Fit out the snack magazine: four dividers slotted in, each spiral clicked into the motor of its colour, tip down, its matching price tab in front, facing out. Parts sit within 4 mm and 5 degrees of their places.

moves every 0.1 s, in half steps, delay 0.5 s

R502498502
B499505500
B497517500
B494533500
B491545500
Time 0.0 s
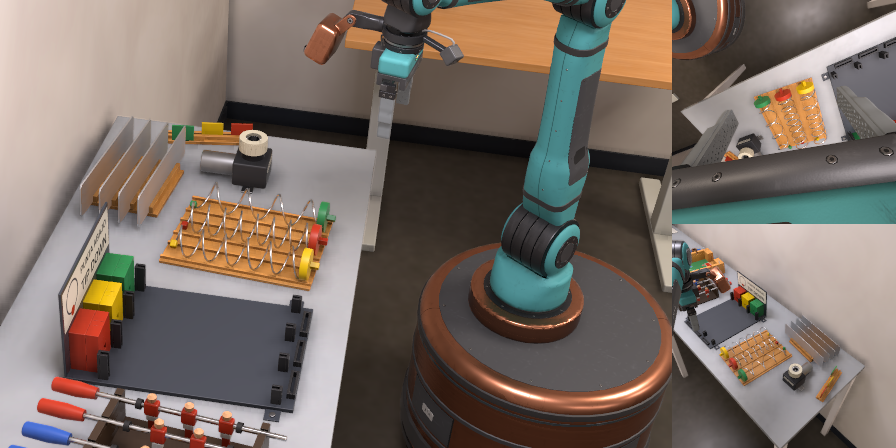C535 R546718634500600500470500405110

B490550500
B490548500
R503496504 B492539500
B495525500
hold
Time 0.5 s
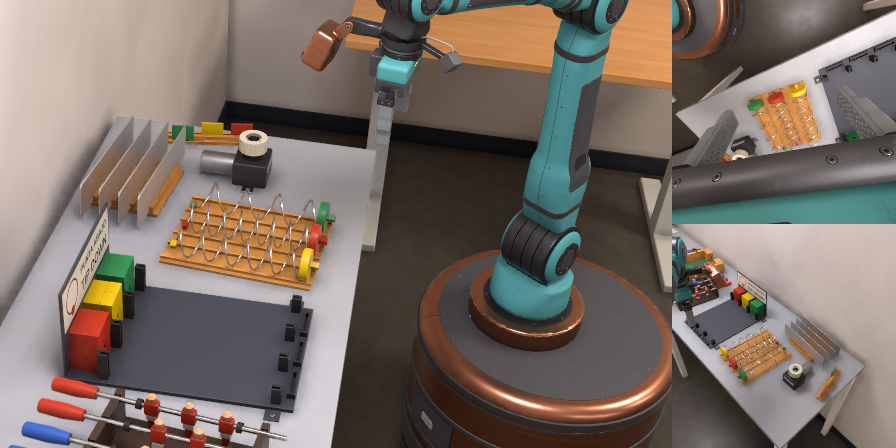C535 R545718624500600500470500405110

hold
hold
hold
hold
hold
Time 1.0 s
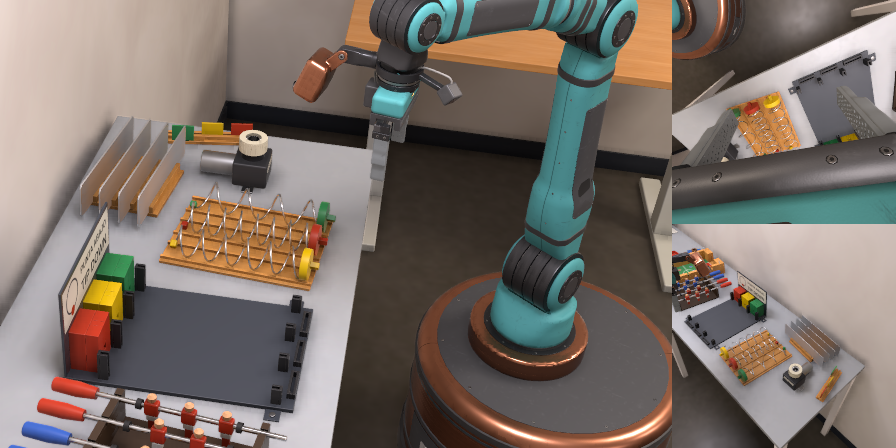C535 R542718603500600500470500405110

hold
R494502509500504500460
R484506520500508500460
R461516538500518500460
R444524556500526500460
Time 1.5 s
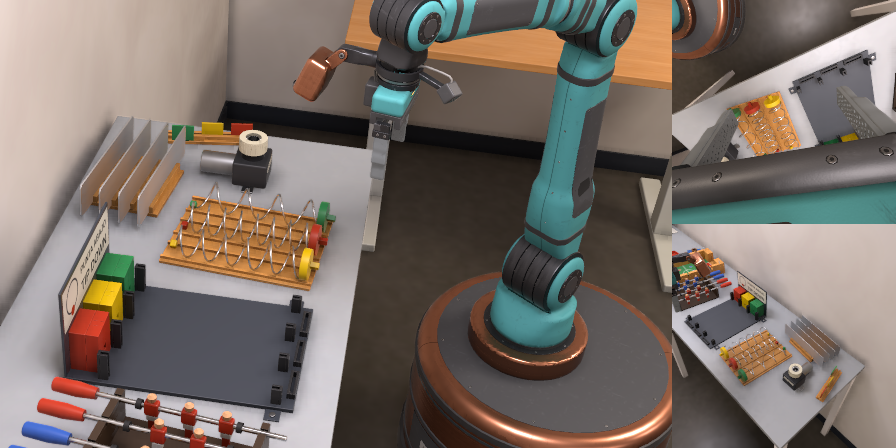C535 R543718604500600500470500405110

R427532572500532500461
R418536581500536500500
R415538586500538502500
R413540587500540502500
R413538587500540502500
R413538585500540502500
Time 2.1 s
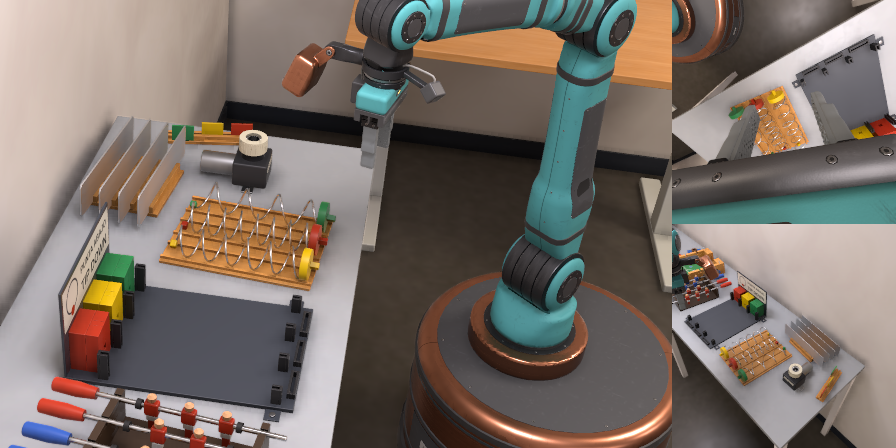C535 R535721611501600500459500409037

R413538587502538502500
R413540587502538502500
R411540587502538502500
R413538585500540502500
R413538585500540502500
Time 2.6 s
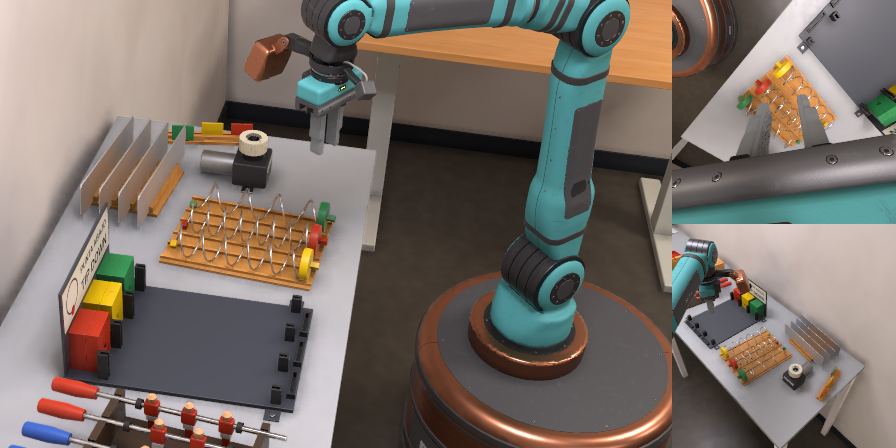C535 R517730628501600499436500423029

R413538585500540500500
R411538587502538500500
R411540585502538502500
R413538585502538502500
R415538584500540502500
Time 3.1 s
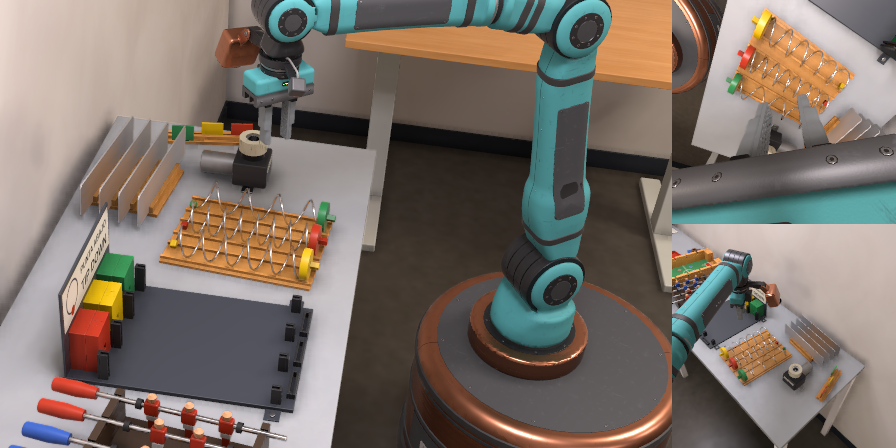C535 R496739647500600500416500446029

R413538587500540502500
R413538587500540502500
R413538585502538500500
R414538582500536500500
R423536574500534500500
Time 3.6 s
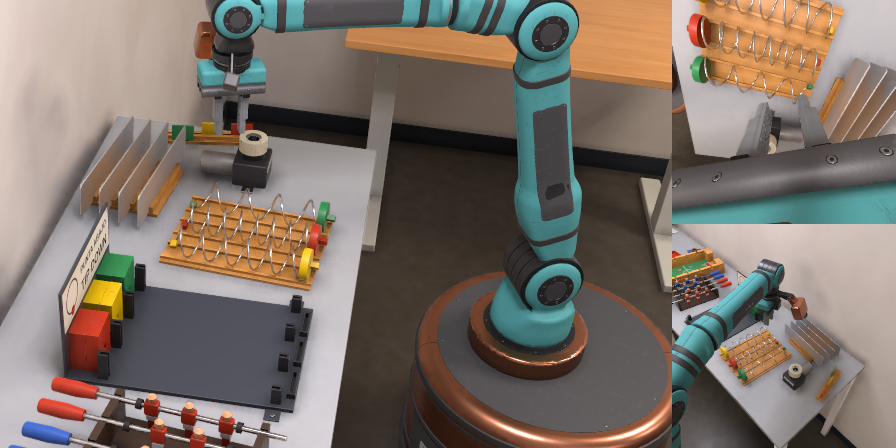C535 R476748666500600500403500474029

R437528563500530502500
R456518545502520502500
R473510530502512502500
R487502515500506500500
hold
